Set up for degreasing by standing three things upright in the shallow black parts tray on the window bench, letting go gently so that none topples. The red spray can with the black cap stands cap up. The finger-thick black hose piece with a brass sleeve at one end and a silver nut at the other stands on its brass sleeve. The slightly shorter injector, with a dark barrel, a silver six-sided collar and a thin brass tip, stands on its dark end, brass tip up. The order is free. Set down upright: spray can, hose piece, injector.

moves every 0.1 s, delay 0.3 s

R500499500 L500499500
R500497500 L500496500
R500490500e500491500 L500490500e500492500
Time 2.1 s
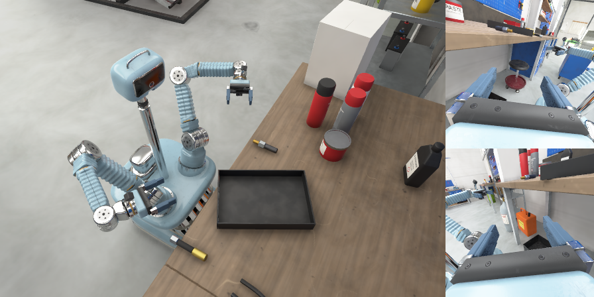C551 R450732387584507553553497416094e360729425 L518729502495507400400499505094e442737564

R500482499e500482500 L500482500e500483500
R500475499e500477500 L500475500e500477500
R500473500e500478500 L500472499e500477499
R500473500e500478500 L499473499e500477499
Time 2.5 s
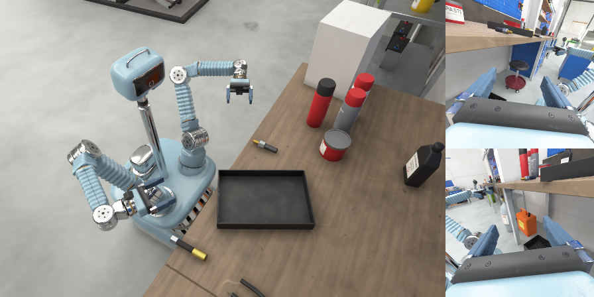C551 R450728387584507553553497416094e360726425 L518725502495507400400499505094e442734564

R500475500e500478500 L499476500e500478500
R500478500e500478500 L500478500e500478500
R500478500e500478500 L500478500e500478500
R499479499e500478500 L500478499e500478500
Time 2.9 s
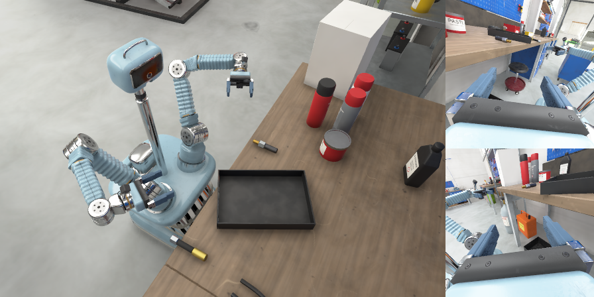C551 R450718387584507553553497416094e360717425 L518715502495507400400499504094e442725564

R499482499e500478500 L500482500e499479501
R500490500e500484500 L500489500e499486501
hold
hold
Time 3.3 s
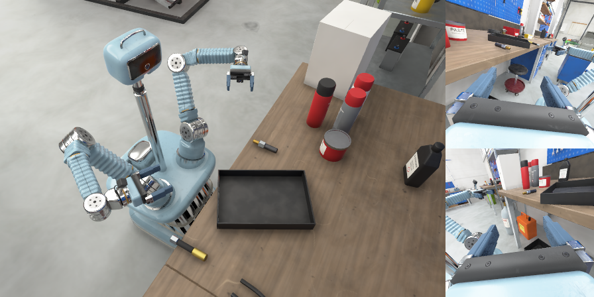C551 R450709387584507553553497416094e360708425 L518706502495507400400499505094e442716564

hold
hold
hold
L512493493501496500500
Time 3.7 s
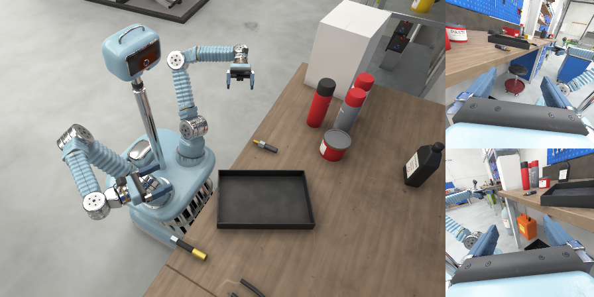C551 R450709387584507553553497416094e360706425 L518706502495507400400499505094e442714564

L527487487503492500500
L540482481504489500500
L547480478504486500500
L551478476505484500500
L551477475505483501500
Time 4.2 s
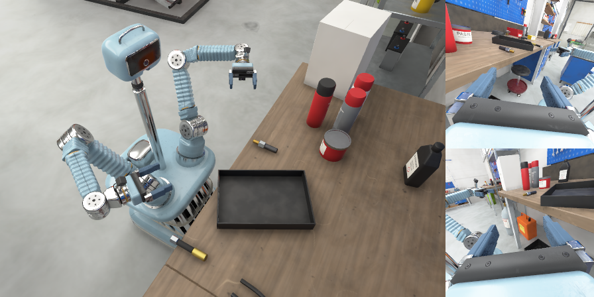C551 R450709387584507553553497416094e360706425 L528702498504511401400499496094e447710560

L550477475505481501500
L550477475505480501500
L549478474506478502500
L548479473506477502500
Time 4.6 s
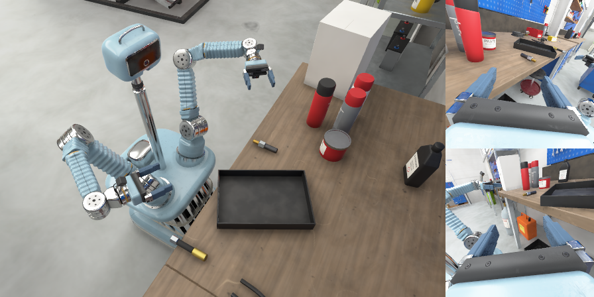C551 R450709387584507553553497415094e360706425 L546694489523517404403499477094e456702551

L545479473506476503500
L540480474506476504500
L531483478505479503500
L522487483503483502500
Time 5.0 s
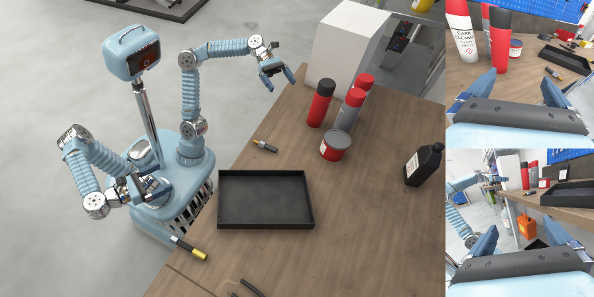C551 R450709387584507553553497415094e360706425 L566686478549527417414500449094e464697540

L512492491502489501500
hold
hold
hold
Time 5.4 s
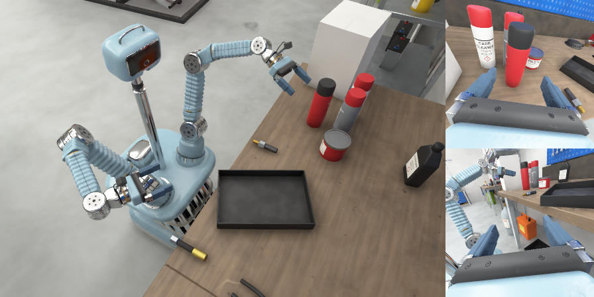C551 R450709387584507553553497415094e360706425 L578681470568535435431500428094e471695533

hold
hold
hold
L499497501
hold
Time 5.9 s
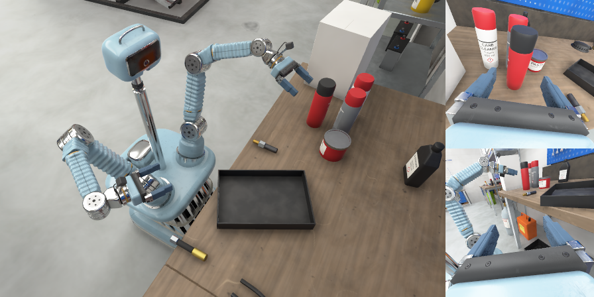C551 R450709387584507553553497416094e360706425 L578681470569535436432500427094e470695533

hold
hold
L510505493499500500500
L521512485
L529516477
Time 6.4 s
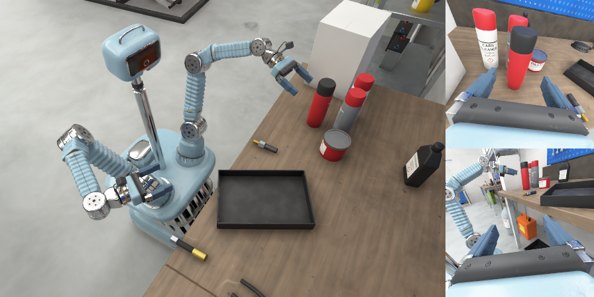C551 R450709387584507553553497416094e360706425 L578680470569535436432500427094e470695533

L529515474
L528513473
L526511475
L521508481
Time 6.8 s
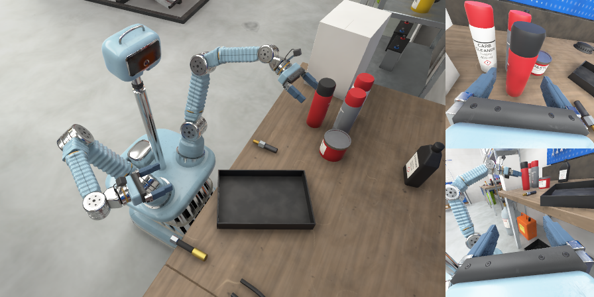C551 R450709387584507553553497416094e360706425 L588686462569535436432500427094e480695529

L513506487
L505502494
L501499498
hold
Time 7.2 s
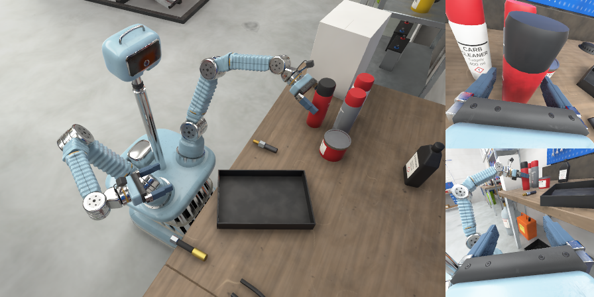C551 R450709387584507553553497416094e360706425 L597691454569535436432500427094e489697524

hold
hold
L499498501500501500460
L499498501500501500460
L499498501500500500460
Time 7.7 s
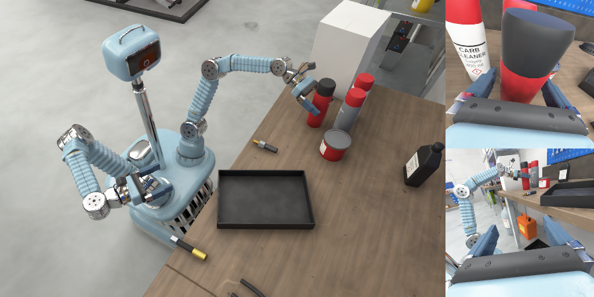C551 R450709387584507553553497416094e360706425 L598691453569534436432500427092e490697524

L499498500500500499460
L499498500500500499490
L500498500500500500490
L498494501500500500490
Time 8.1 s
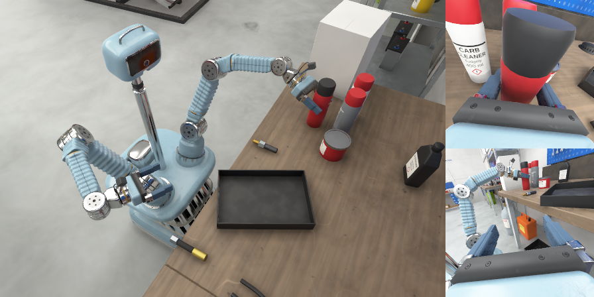C551 R450709387584507553553497416094e360706425 L598691453568534435431500427068e490697524

L494486503
L486481506
L479482508
L481487507
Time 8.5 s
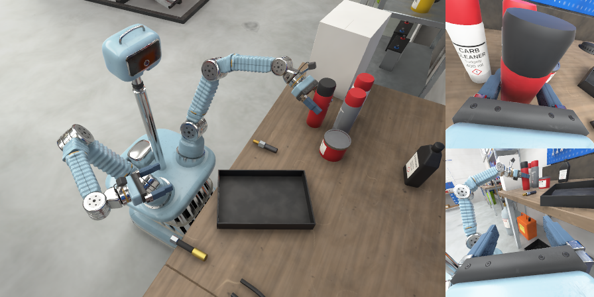C551 R450709387584507553553497416094e360706425 L597689453568534435431500427068e490697524

L489493504
hold
hold
hold
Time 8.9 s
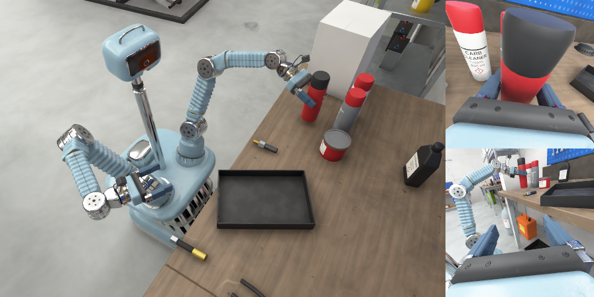C551 R450709387584507553553497416094e360706425 L591685456568534436431500427068e485696526

R500498497493502498460 L491494487499504500500
R501497493485504497460 L482491471499508500500
R501496489477505496460 L474489458500511499500
R502495487471505496468 L471489452500513499500
R502495485467505496500 L469489449500514500500
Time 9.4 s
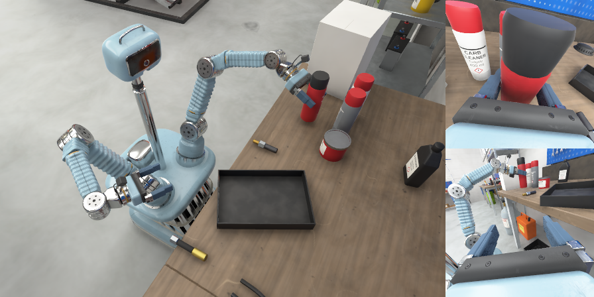C551 R450709386585509551552491415086e360706425 L589684452566534433429499430068e486696525

R502495484465504497500 L469489449500513500500
R502495484465503498500 L468490449500511500500
R502494484466502500500 L467491449499510500500
R501494484466501502500 L467492450499509500500
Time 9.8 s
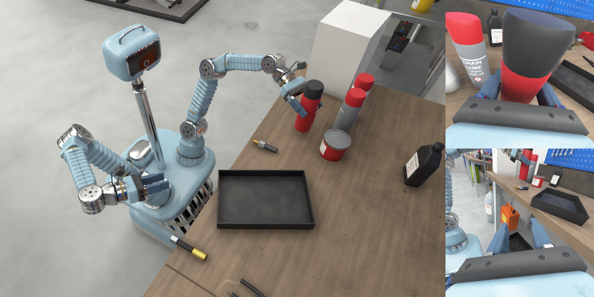C551 R452707380589523538545454424047e360707426 L578680432553534422417500444068e490696520

R502494483466500504500 L468493451500508499500
R502494482466498505500 L467494451500508499500
R503494481467496507500 L467494451499507500500
R504494479467495509500 L467495452499506500500
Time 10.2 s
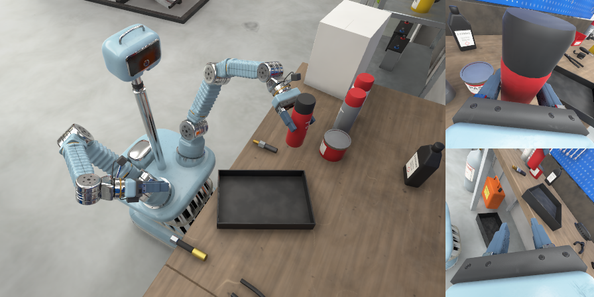C551 R453706373590539522544423454047e360706426 L565678411542534416411500455068e494697511

R505494478468494510500 L468495453499506500500
R506494476469492512500 L468495454499506500500
R506494475470490513500 L471496458500505500500
R507494473471488515500 L477499467500504500500
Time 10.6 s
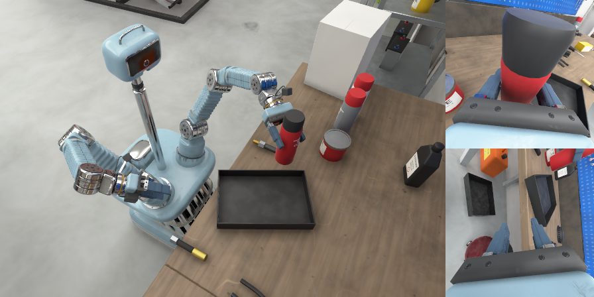C551 R455704364583556503556417502047e364703422 L550676388533534412406500465068e496698498

R508493471473487516500 L484504476
R510493469475486518500 L491514488499501500500
R511493469476485519500 L495523495
R511493469478483520500 L499525501e495494516
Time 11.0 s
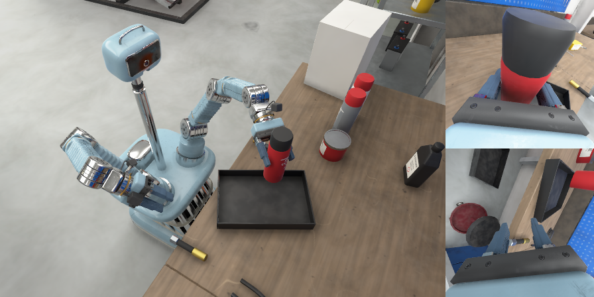C551 R457702354572568491566435538047e372699413 L541677374528534410405500470068e495700486

R510492469481481521500 L499520502e494495511
R509493470484481520500 L499510502e496497505
R509494473488483518500 Le499499501
R507495481492487513500
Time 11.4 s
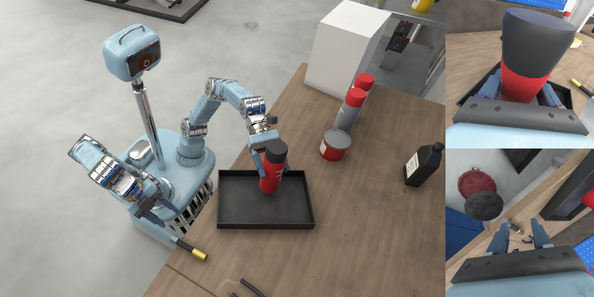C551 R462699340555581481566471569047e388695400 L540686371528534410404500470068e493698492

R505496487495490509500
R501497494497495505500
hold
L499498502
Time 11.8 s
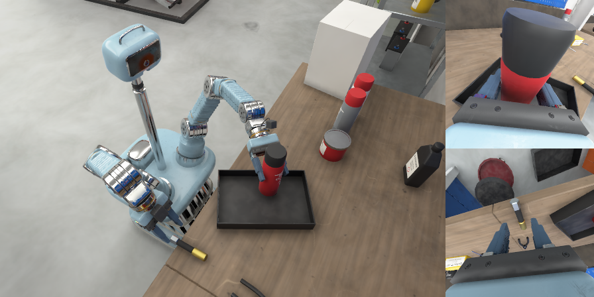C551 R465697329540589479551498586047e402696389 L540688371528534410404500470068e492697492

hold
R500498501
hold
L500497502
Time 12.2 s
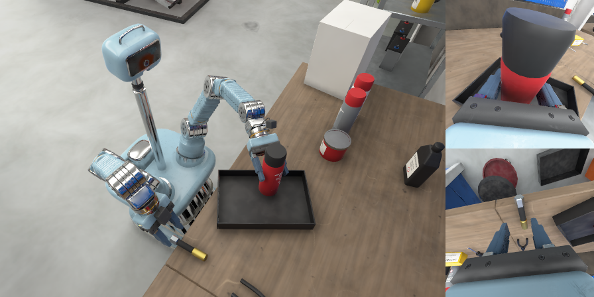C551 R465697329538590479550500587047e403696389 L540688371528534410404500470068e492697492

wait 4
L499499502500501499500
L499501502
L500502502e496499499
L500501501
L499500501
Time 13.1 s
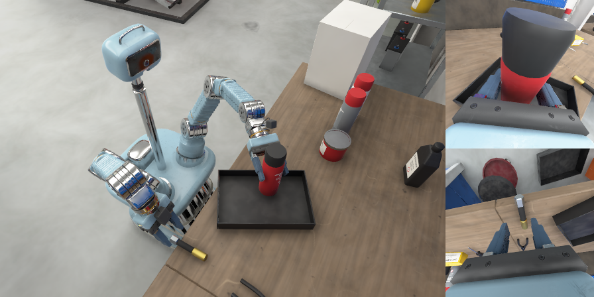C551 R465697329538590479550500587047e404696388 L540689371527534410404501471068e493697493

L499501502
L499502502
L500498501
L500498501
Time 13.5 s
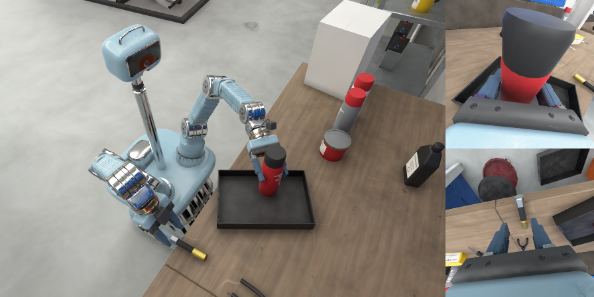C551 R465697329538590479550500587047e404696388 L540690371527533410404500471068e491697493

hold
hold
hold
hold
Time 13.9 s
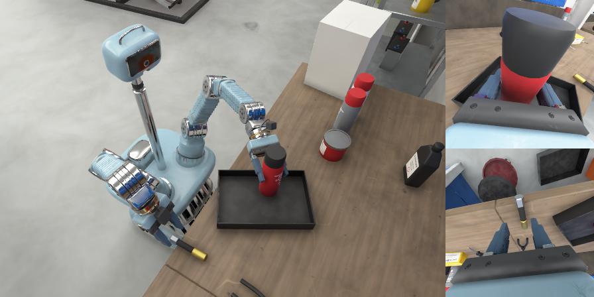C551 R465697329538590479550500587047e404696388 L540690371527534410404500471068e491697492

L499498502500500500526
hold
hold
hold
L500499502
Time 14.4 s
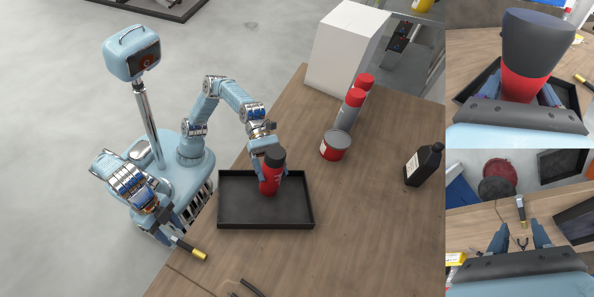C551 R465697329538590479550500587047e404696388 L540689372527534410404500471089e491697493

L497496510
L494492521
L490487533
L488485540
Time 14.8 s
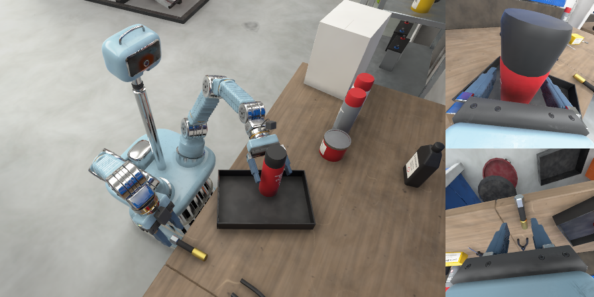C551 R465697329538590479550500587047e404696388 L539689373527534410404500471094e491697494

L487485543
L488486541
L489487535
L491489528
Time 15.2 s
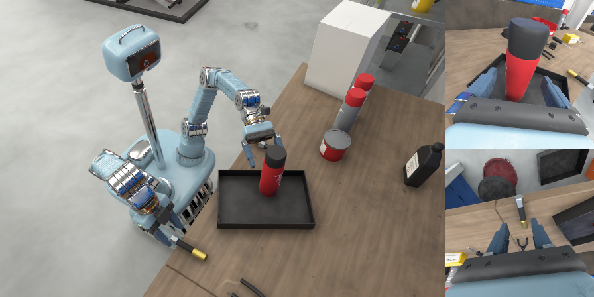C551 R465697329538590479550500587047e404696388 L534684389527533410404500471094e486694507

L495493517
hold
hold
hold
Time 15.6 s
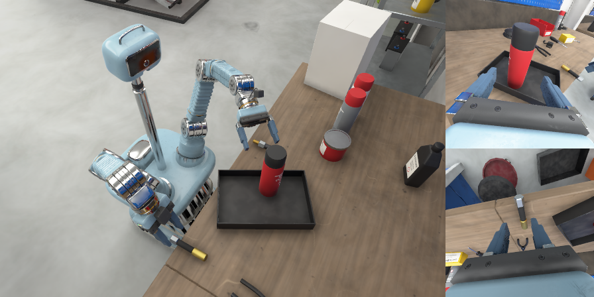C551 R465697329538590479550500587047e404696388 L531681399527534410404500471094e482693517

hold
R505510500501500503500
R511522499503500506500
R515531497503500505500
R513531496
